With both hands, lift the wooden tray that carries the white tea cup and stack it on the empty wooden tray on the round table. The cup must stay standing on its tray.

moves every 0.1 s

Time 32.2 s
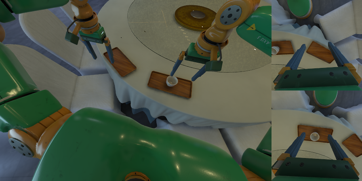C565 R552583304500600499404500529080e581530263 L462583329500600500404500528080e431518288

R500500499 L500500499
L499500499
L494499501501500501500
L486497504503501501500
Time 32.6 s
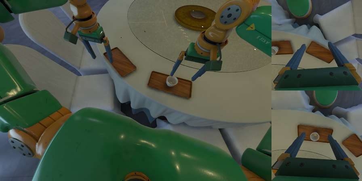C565 R552584305500600499404500529080e580530263 L460583330500600501404499528080e431518288

L476495506505502502500e490499491
L466495507507503503500e487498487
L458496508508504503500e483500484
L452497506507506504500e480504483
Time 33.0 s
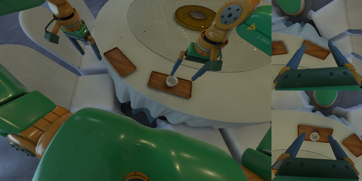C565 R552583305500600499404500529080e581530263 L444581334497599511406494533080e424518282

L448501503507508505500e479508481
L448507500506510505500e478512480
L452514496505512504500e478517480
R501500498 L459522493504516504500e480522482
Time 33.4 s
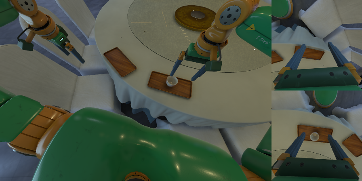C565 R552584305500600499404500529080e581530263 L423586334496598520413487547080e414525273

L470529493502520504500
L483535495502524504500
L498539498502529504500e491533498
L514539502502534504500e494538503
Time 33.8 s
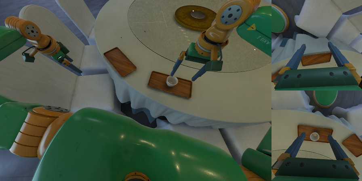C565 R552583305500600499404500529080e581530263 L418599333500597523434483573080e408537269

L527536507503537505500
L537530513505540505500e505534516
L545524516506542506500e510529520
L550516519508542508500e513520522
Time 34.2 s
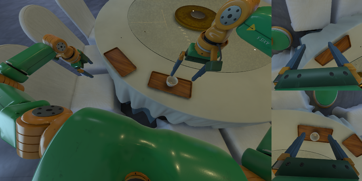C565 R552584305500600499404500529080e581530263 L436614339508596527496473596080e410552274

L550508519510541509500e515513523
L548501518511538509500e516509522
L544497516511535509500e516506520
L538494514511531509500e514502517
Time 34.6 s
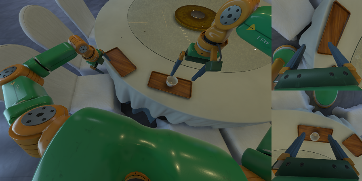C565 R552584304500600499404500529080e581530263 L456615347512593536551463577080e416556284

L532493511510526509500e513500515
L525493508508520507500e511499512
L517494505505513505500e508500508
L509496502503507503500e505500505
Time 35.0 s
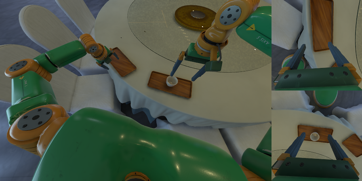C565 R552584304500600499404500529080e581530263 L465612351513590542574463557080e421556289

Le502500502
hold
hold
hold
hold
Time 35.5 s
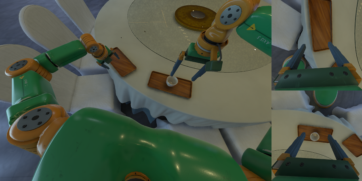C565 R552584304500600499404500529080e581530263 L465612351513590542574463556080e421556289

L500499498
hold
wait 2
R501516503505504506490 L501500498500500500490
R504532506510511512477 L501500498500500500477
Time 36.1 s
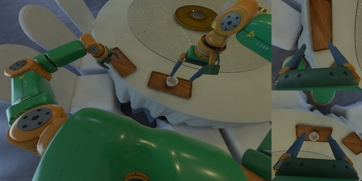C565 R552588306494600504406493533065e583532262 L466612350513590542574463556067e421556289

R512538503511522516500
R518535500509532519489 L502499499501500500489
R522529496505538521500
R525523493502540521490 L500499499500500500489
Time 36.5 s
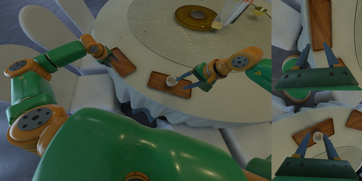C565 R559603306473593523439464571037e595544247 L466612351514590542574462556037e420556289

R527518491499539521500 L499500499
R529515490496538523487 L499500499500500500487
R531513489494536525500
R532511488494533525500
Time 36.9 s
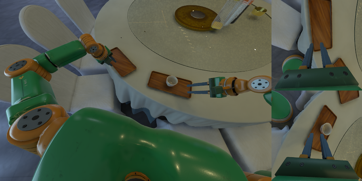C565 R572609302458582537501459591023e600549231 L465612351514590542574462556023e421556289

R529510489497525524500
R525508492501517520500
R515504496502509511500
R504501499501502503497
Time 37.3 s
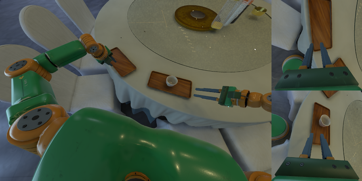C565 R581612300448571548530463588023e600552224 L465612351514590542574463556023e420556289

hold
hold
hold
hold
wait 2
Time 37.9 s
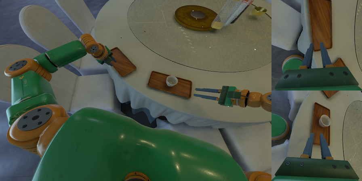C565 R581612300448571548530462588020e600552224 L465612351514590542574463556023e421556289

R499499498
hold
hold
R499500499
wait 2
R499502499 L500502499
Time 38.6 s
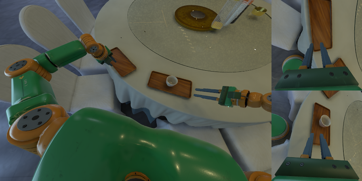C565 R581612299448571548529462588020e600552224 L465612351514590542574463556023e421556289

R499508499e500507501 L500508499e501508501
R499516499e500515501 L499516499e501516501
R500523500e500520502 L499523499e501521501
R500525500e500522502 L500526499e501523501
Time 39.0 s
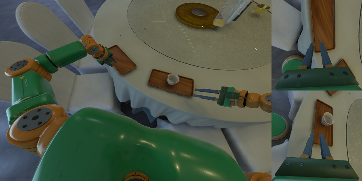C565 R581613299448571548529462588020e600550224 L465614351513590542574463556023e421555289

R500524499e500523501 L500524499e501523501
R499522499e500523500 L499522499e501523500
R499519499e500521500 L499519499e501521501
R499515498e500519499 L500515499e501519501
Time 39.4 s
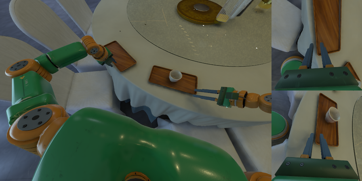C565 R581613299448571548530462588020e600551225 L466613351514590542574463556023e421555289

R500507499e500512499 L500507499e501513501
hold
L499500499
hold
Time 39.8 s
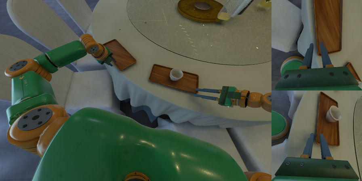C565 R581612299448571548529462588020e600551224 L466612351514590542574463556023e421556289

hold
L503505501
L506510502500501500500
L506513503
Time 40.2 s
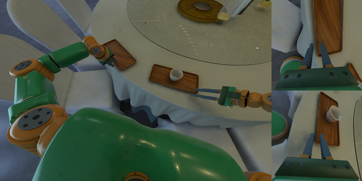C565 R581612299448571548529462588020e600552224 L467615352514590542575463555023e422557290

L505514503
L503511502
L502507501501500500500
hold
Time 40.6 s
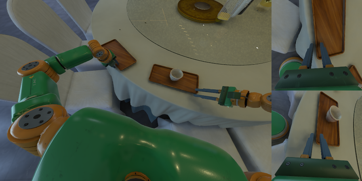C565 R581612299448571548529462588020e600552224 L469620353514590542575463555023e424559291

L500501499
hold
L500500499500500500477
hold
hold
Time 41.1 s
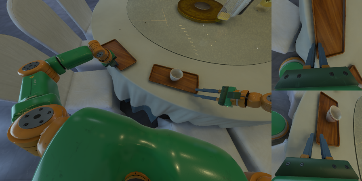C565 R581612299448571548529462588020e600552224 L469620353514590542575463555005e424560291

hold
hold
hold
L504499498500498500500
L509499496500496500500
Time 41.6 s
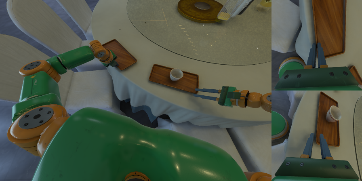C565 R581612299448571548529462588020e600551224 L469620352513590542574463556005e425560292

L514499494500494500500
L517499492501493499500
L519499492501493499500
L518499492500494499500
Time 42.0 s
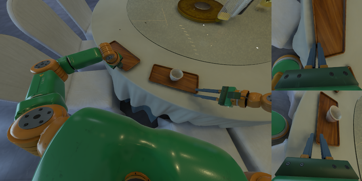C565 R581612299448571548529462588020e600551224 L477620349507590544567463565005e429562294

L515499494500495500500
L510499496501497500500
hold
R499500499 L500499498501500499516
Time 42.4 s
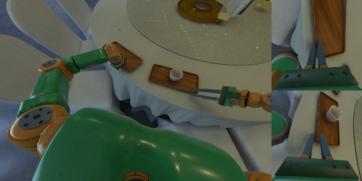C565 R581612299448571548529462588020e600551224 L481619348506590544564463567009e433563296

L499499499
hold
hold
hold
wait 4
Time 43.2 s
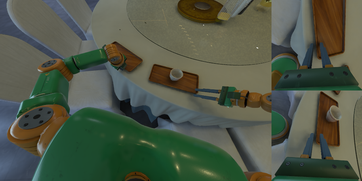C565 R581612299448571548529462588020e600552224 L481619348506589545564462567021e433563296

L499501500
hold
L499500499
hold
L499499499
L499492496
L500485491
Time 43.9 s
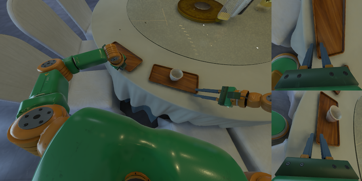C565 R581612299448571548529462588020e600552224 L481619348506589544564462567021e432562296

L509483485500498500500
L520486481500497500500
L530490478501494499500
L535493476502491499500
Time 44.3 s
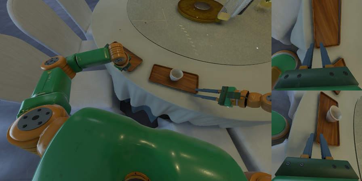C565 R581612299448571548529462588020e600552224 L489612340504589546560461570021e437562299

L537496476502489499500e539504512
L538498476503489498500
L537499477503488498500
L537500477502488497500e548502501
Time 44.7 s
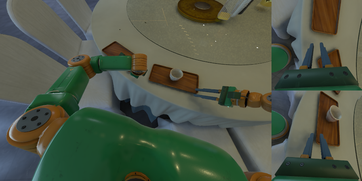C565 R581612299448571548529462588020e600551224 L505610330498586550547457577021e456564302

L538502478502489497500e548493499
R499500500 L538504479502489498500e549488495
R500504503500501500500 L538506481502490498500e546489490
R500509505 L536508484502493498500
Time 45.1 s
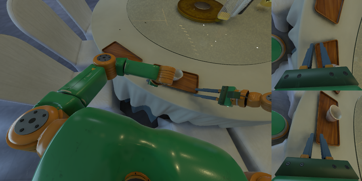C565 R581612300448571548530463588020e599552225 L522612321491584553532452582021e477561300

R500512506 L529513490501496498500
R500513505 L520517497
R500510504 L511515502
R500506502 L504511504
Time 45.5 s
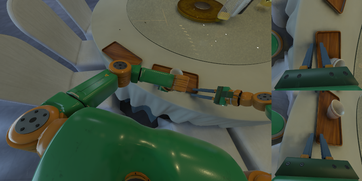C565 R581618303448571548530463588020e599554229 L532618319489584553528451583021e487563294

R499503501500500499500 L500507503
hold
hold
R499503501499500500480 L499504502499501500479
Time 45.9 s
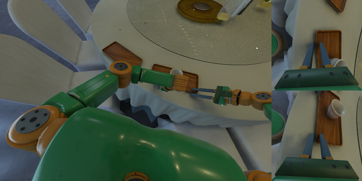C564 R582618304448571548530462588020e599555231 L533618320490584554528451582021e488563295

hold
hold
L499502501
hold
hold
